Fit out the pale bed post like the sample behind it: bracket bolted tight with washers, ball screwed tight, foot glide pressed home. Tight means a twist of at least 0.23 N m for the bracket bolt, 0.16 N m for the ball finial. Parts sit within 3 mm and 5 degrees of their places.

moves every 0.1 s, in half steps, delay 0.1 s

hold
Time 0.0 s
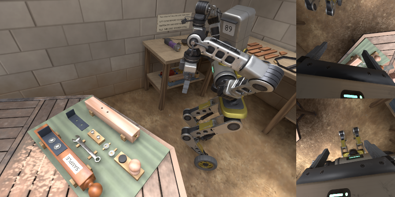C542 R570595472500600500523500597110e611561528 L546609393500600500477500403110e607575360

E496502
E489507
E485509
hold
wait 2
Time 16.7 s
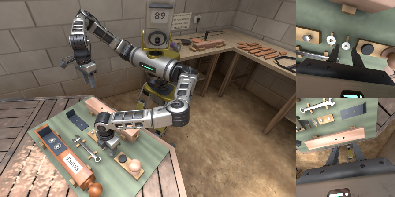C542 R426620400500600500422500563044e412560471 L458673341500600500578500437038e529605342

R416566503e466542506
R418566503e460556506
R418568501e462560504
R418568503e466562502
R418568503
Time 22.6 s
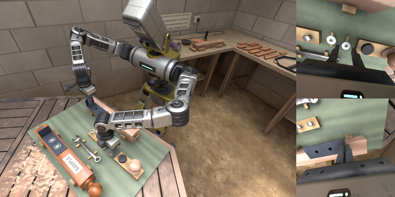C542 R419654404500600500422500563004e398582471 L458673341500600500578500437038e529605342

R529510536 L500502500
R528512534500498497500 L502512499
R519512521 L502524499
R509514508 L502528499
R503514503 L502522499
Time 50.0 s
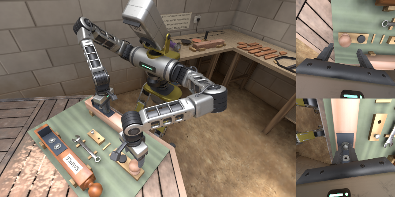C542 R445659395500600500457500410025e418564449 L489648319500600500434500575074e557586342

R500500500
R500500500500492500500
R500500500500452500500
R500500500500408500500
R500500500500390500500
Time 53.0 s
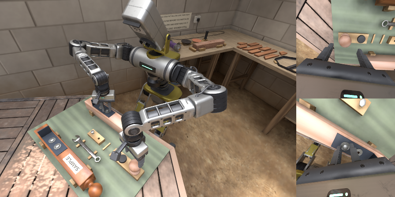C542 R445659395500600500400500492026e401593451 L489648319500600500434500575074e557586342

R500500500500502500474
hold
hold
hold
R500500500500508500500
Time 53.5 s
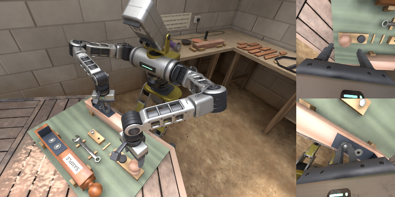C542 R445659395500600500400500492016e401593451 L489648319500600500434500575074e557586342

R500500500501548502500e505488496
R500500500501592502500
R500500500500610500500
R499500498500614500500e504482502
R499500498500616500500
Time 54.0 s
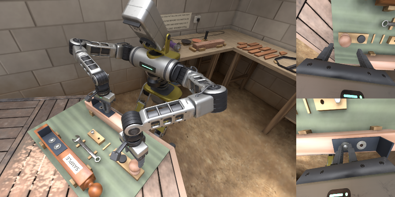C542 R445659395500600500418500557016e402591451 L489648319500600500434500575074e557586342

R497500500500616500500
R498500501500616500500
R498500501500616500500e507482499
R498500501500614500500
R498500501500614500500
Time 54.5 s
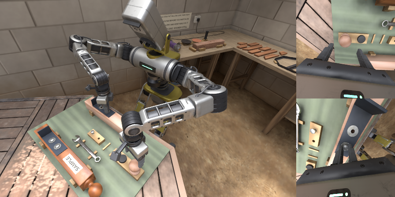C542 R445659394500600500514500599016e403587451 L489648319500600500434500575074e557586342

R498500501500616500500e510478500
R497500503500616500500
R497500503500616500500
R498500504502616499500e512478498
R500500503502614499500
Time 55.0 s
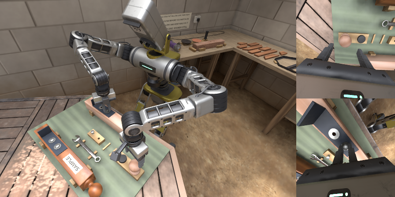C542 R445659394500600499594500533016e405582451 L489648319500600500434500575074e557586342

R500500503503614500500
R500500503503616500500
R500500503500616500500e517472499
R500500503500616500500
R500500503502614499500
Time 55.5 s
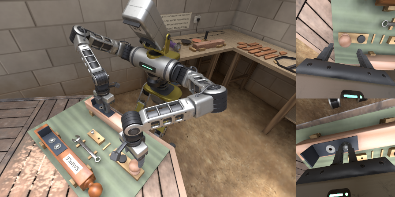C542 R445659394500600499573500431016e409575450 L489648319500600500434500575074e557586342

R501500502502614499500e522470495
R501502502502616499500
R501502502500616500500
R501502502500606500500
R501500502502566499500
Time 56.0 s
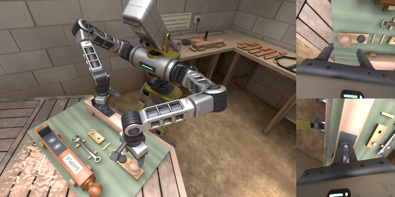C542 R444659394500600500473500404016e415567449 L489648319500600500434500575074e557586342

hold
R501500502500504500500
R501500502500500500500
hold
R501500502500498500510
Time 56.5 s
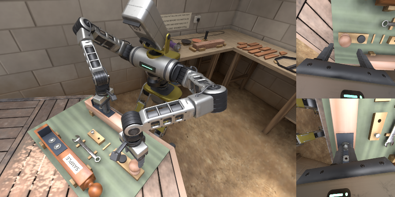C542 R444659395500600500454500411016e418565449 L489648319500600500434500575074e557586342

hold
hold
R500500497
R499500498500492500500
R500500500500452500500
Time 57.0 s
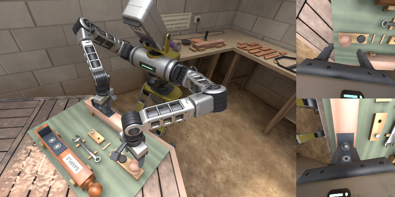C542 R445659395500600500456500410026e418565449 L489648319500600500434500575074e557586342

R500500500500408500500
R500500500500390500500
R500500500500386500500
R500500500500386500500e481524505
R500500500500386500500
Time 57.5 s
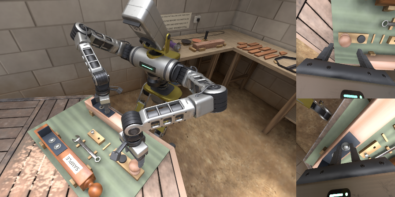C542 R445659395500600500542500409026e412571450 L489648319500600500434500575074e557586342

R500500500500386500500
R499500498500386500500
R500500500500386500500e487520503
R500502500500384500500
R500500500500384500500
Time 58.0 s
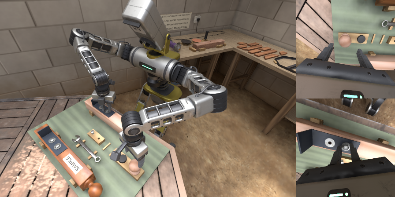C542 R445659395500600500600500495026e407578451 L489648319500600500434500575074e557586342

R500500500500386500500
R500500500500386500500e491516502
R500500500500386500500
R500500500500386500500
R500502500500386500500e493516501
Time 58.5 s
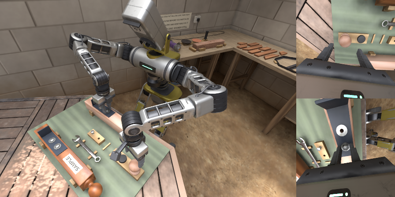C542 R445659394500600500550500586026e404584451 L489648319500600500434500575074e557586342

R500500500500386500500
R500500500500384500500
R500500500500384500500
R500500500500386500500e497512500
R500500500500386500500
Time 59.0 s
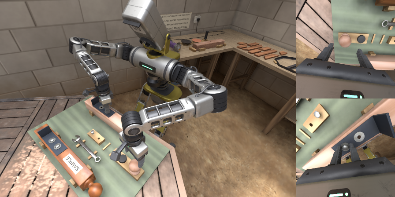C542 R445659395500600500446500584026e402589451 L489648319500600500434500575074e557586342

R500500500500386500500
R500500500500386500500e497510500
R500500500501394502500
R500500500500434500500
R500500500500476500500
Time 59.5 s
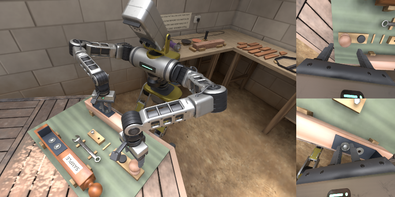C542 R445659395500600500400500499026e401592451 L489648319500600500434500575074e557586342

hold
hold
R500502500500500500474
hold
hold
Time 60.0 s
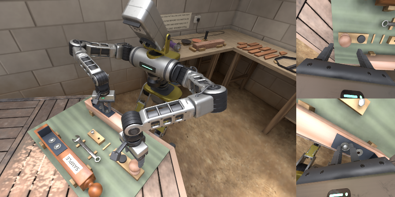C542 R445659395500600500400500494016e401593451 L489648319500600500434500575074e557586342

R500500500
R500500500500504500500
R500500500500518500500
R500500500500532500500
R500500500500536500500
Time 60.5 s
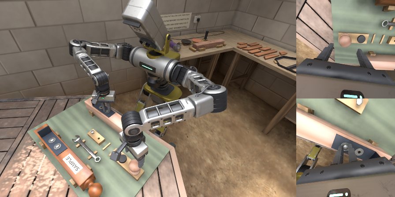C542 R445659395500600500400500503016e401593451 L489648319500600500434500575074e557586342

R500500500500538500500
R500500500500538500500
R500500500500538500500e503490500
R500500500500538500500
R500500500500536500500
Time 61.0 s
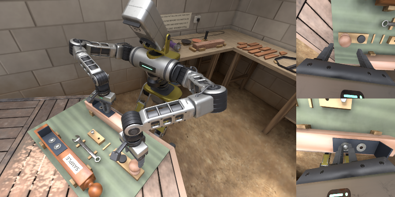C542 R445659395500600500408500539016e402591451 L489648319500600500434500575074e557586342

R500500500500536500500
R500500500500538500500
R500500500500538500500
R500500500500538500500
R498500501500538500500
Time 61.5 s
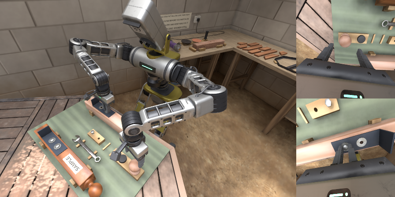C542 R445659395500600500427500569016e402590451 L489648319500600500434500575074e557586342

R498500501500538500500
R498500501500538500500e503490500
R498500501500536500500
R498500501500536500500
R498500501500538500500
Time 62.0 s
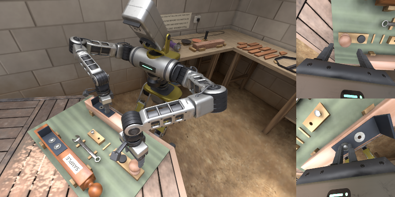C542 R445659394500600500456500590016e403589451 L489648319500600500434500575074e557586342

R498500501500538500500
R498500501500538500500
R498500501500538500500
R498500501500538500500
R498500501500538500500e503486503
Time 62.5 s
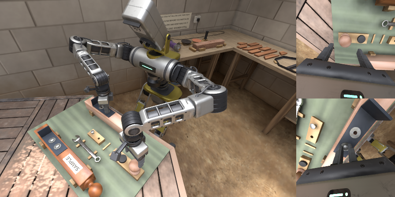C542 R445659394500600500492500600016e403588451 L489648319500600500434500575074e557586342

R498500501500542500500
R498500501500570500500
R498500501500594500500
R498500501500578500500
R498500501500552500500
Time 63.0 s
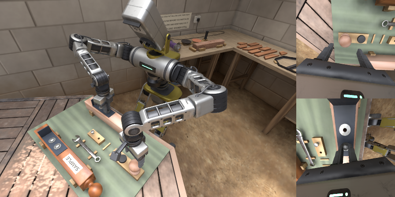C542 R445659394500600500551500586016e404585451 L489648319500600500434500575074e557586342

R498500501500542500500
R498500501500538500500e504488502
R500500503500538500500
R500500503500538500500
R500500503500536500500
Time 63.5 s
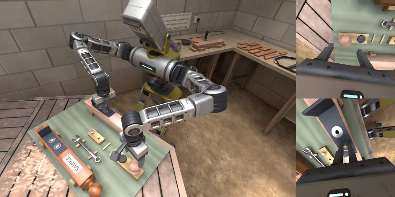C542 R445659394500600500581500559016e405583451 L489648319500600500434500575074e557586342

R500500503500536500500
R500500503500538500500
R500500503500538500500
R500500503500538500500
R500500503500542500500
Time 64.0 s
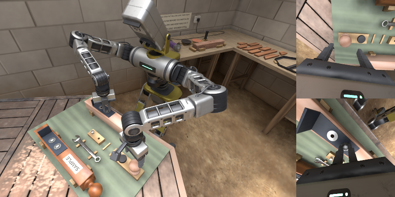C542 R445659394500600500596500527016e406581451 L489648319500600500434500575074e557586342

R500500503500570500500e510480500
R500500503500594500500
R500500503502578499500
R500500503502552499500
R500500503500540500500
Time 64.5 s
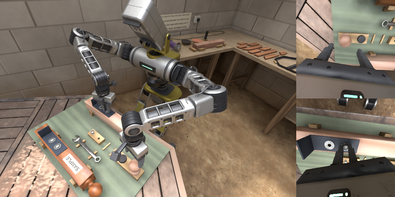C542 R445659394500600500593500464016e408578451 L489648319500600500434500575074e557586342

R500500503500538500500
R500500503500538500500
R500500503500542500500
R501500502502570499500e515480496
R501500502502598499500
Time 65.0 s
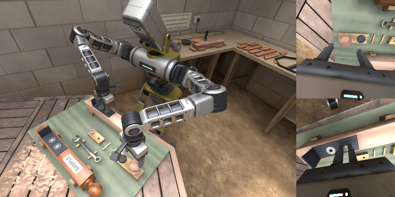C542 R445659394500600499570500429016e409576450 L489648319500600500434500575074e557586342

R501500502500612500500
R501500502500614500500
R501500502502614499500
R501500502502606499500e529470495
R501500502500566500500
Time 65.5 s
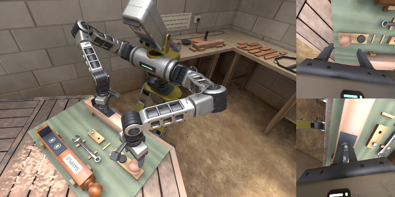C542 R445659394500600500473500404016e414568449 L489648319500600500434500575074e557586342

R501500502500524500500
hold
hold
R501500502500498500510
hold
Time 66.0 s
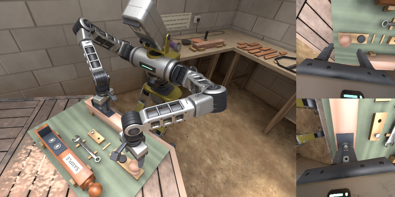C542 R445659394500600500454500411016e417565449 L489648319500600500434500575074e557586342

R500500500
hold
R499500498500492500500
R500500500500452500500
R500500500500408500500
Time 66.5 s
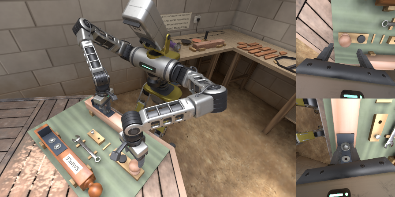C542 R445659395500600500461500408026e417566449 L489648319500600500434500575074e557586342

R500500500500388500500
R500500500500386500500
R500500500500386500500
R500500500500386500500
R500500500500386500500e486522501
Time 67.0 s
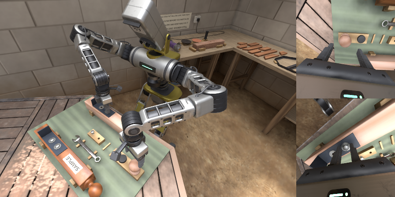C542 R445659395500600500561500421026e410574450 L489648319500600500434500575074e557586342

R500500500500386500500
R500500500500384500500
R500500500500384500500
R500500500500386500500e490520500
R500500500500386500500
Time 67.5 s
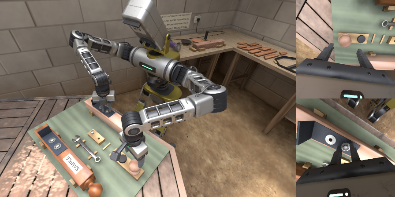C542 R445659395500600500598500518026e406581451 L489648319500600500434500575074e557586342

R500500500500386500500e491516502
R500500500500386500500
R500500500500386500500
R500502500500386500500e493518501
R500500500500386500500
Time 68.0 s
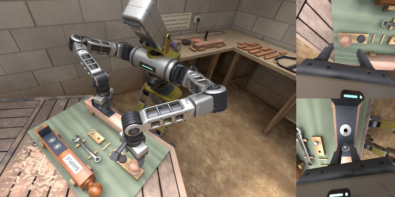C542 R445659395500600500530500595026e404586451 L489648319500600500434500575074e557586342

R500500500500384500500e496512501
R500500500500384500500
R500500500500386500500
R500500500502386499500
R500500500502386499500e497510500
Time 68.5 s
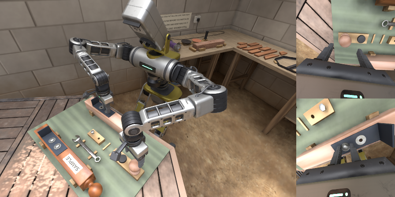C542 R445659395500600500429500571026e402590451 L489648319500600500434500575074e557586342

R500500500500386500500
R500500500498394501500
R500500500500434500500
R500500500500476500500
hold
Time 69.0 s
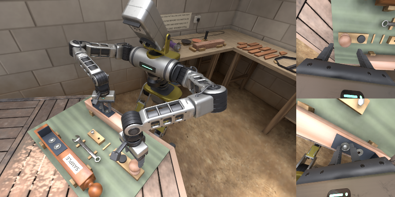C542 R445659395500600500400500495026e401593451 L489648319500600500434500575074e557586342

hold
R500500500500500500474
hold
hold
hold
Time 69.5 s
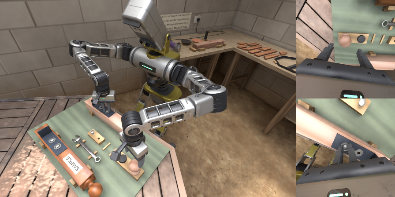C542 R445659395500600500400500494016e401593451 L489648319500600500434500575074e557586342

R500500500500508500500
R500500500500546500500
R500500500500586500500e504486499
R500500500500602500500
R500500500500604500500
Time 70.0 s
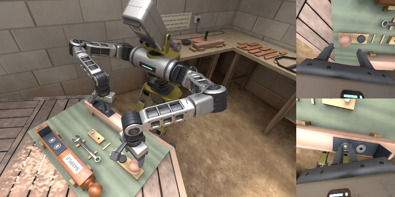C542 R445659395500600500407500537016e401592451 L489648319500600500434500575074e557586342

R500500500500606500500e504484499
R500500500500606500500
R498500501500606500500
R498500501500606500500e506486501
R498500501500606500500
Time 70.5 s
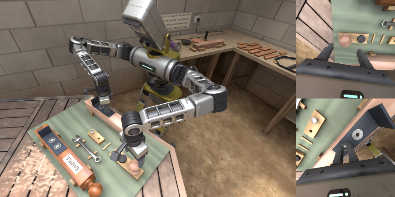C542 R445659394500600500481500598016e403589451 L489648319500600500434500575074e557586342

R498500501500606500500
R498500501500606500500e506482501
R498500501500606500500
R498500501500606500500
R500500503500606500500e508480501
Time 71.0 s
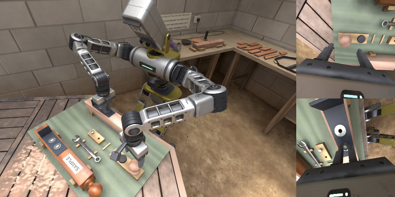C542 R445659394500600500573500568016e404584451 L489648319500600500434500575074e557586342

R500500503500606500500
R500500503500606500500
R500500503500606500500e512478498
R500500503500604500500
R500500503500604500500
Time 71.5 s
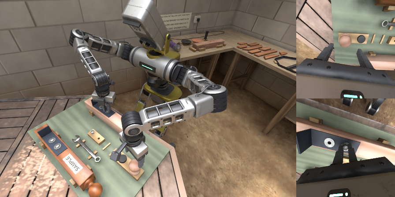C542 R445659394500600500597500475016e407579450 L489648319500600500434500575074e557586342

R500500503502604499500e516476497
R500500503502592499500
R501500502500578500500
R501500502500564500500
R501500502500550500500
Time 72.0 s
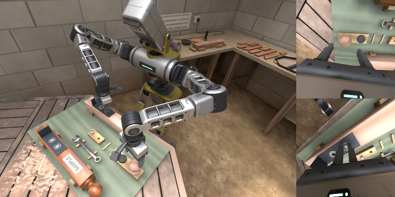C542 R445660394500600499545500411016e410573450 L489648319500600500434500575074e557586342

R501500502502528499500
R501500502502512499500
hold
hold
R500500500500502500514
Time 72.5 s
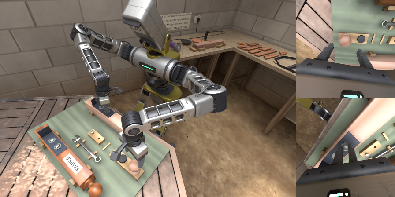C542 R445660394500600500529500404016e411572450 L489648319500600500434500575074e557586342

hold
hold
R500500500500502500500
R500496500500498500500
R497480497500486500500
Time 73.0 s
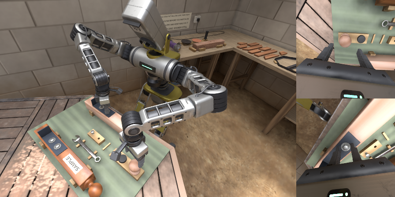C542 R445659395500600500529500404030e411572450 L489648319500600500434500575074e557586342

R492464491500468500500
R488474482500436500500
R484494474500410500500
R482504468500400500500
R482504468500398500500e493528485
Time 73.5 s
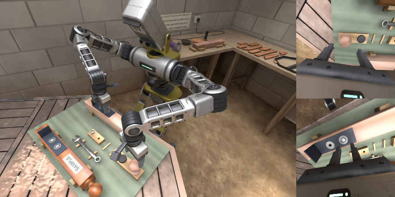C542 R442655390500600500575500434030e409575450 L489648319500600500434500575074e557586342

R482504471500396500500e496524485
R482504471498396501500
R482502471498396501500
R483502470500396500500
R483504470500398500500
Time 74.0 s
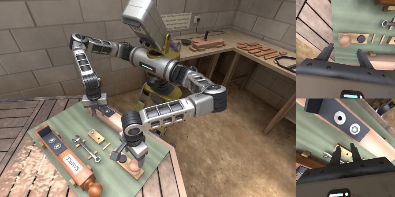C542 R437655382500600500597500525030e407583446 L489648319500600500434500575074e557586342

R482504471500398500500
R482504471500396500500e503520485
R483504470500396500500e506518482
R483504470500396500500e506520482
R482506471499398498500e506520482
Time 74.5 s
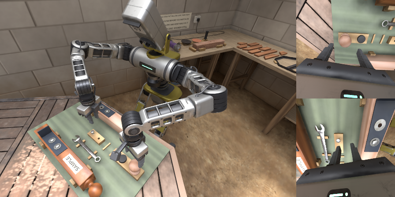C542 R432656373500600501533499594030e408590441 L489648319500600500434500575074e557586342

R483516473500402500500
R486530476498414501500
R490544485498448501500
R496546495500482500500
R500530500500496500500
